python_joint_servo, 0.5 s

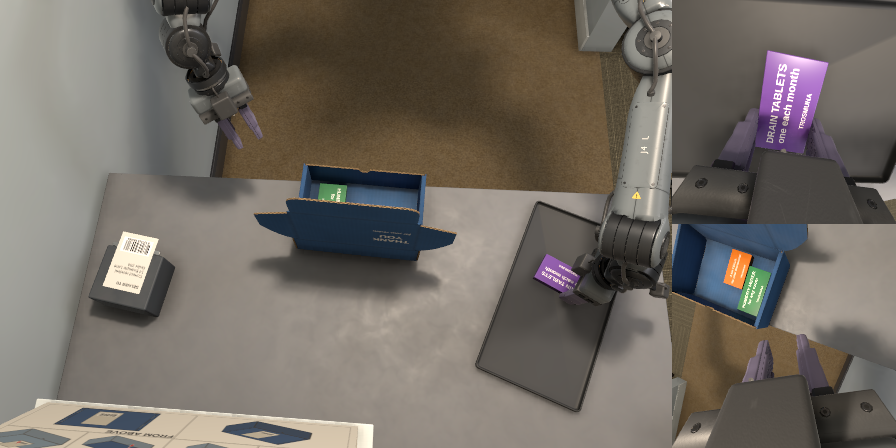R joints 110 29 -110 76 -58 28 96, 631 -123 1011, 14 40 -91, 77 -62 -15, 30. L joints 91 42 -128 39 -67 37 -4, 567 537 819, -1 -14 -99, -100 10 0, 55. Torso joints 350. Base. Camera 983 296 1903, -28 -20 -94, -45 89 -6
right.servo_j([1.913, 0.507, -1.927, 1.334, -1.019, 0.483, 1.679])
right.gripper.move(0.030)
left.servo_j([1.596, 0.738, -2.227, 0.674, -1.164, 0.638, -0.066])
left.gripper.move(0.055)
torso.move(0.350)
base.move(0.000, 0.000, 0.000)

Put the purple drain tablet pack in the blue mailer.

right.servo_j([1.913, 0.507, -1.927, 1.333, -1.019, 0.483, 1.678])
left.servo_j([1.688, 0.765, -2.227, 0.728, -1.244, 0.618, -0.087])
left.gripper.move(0.045)
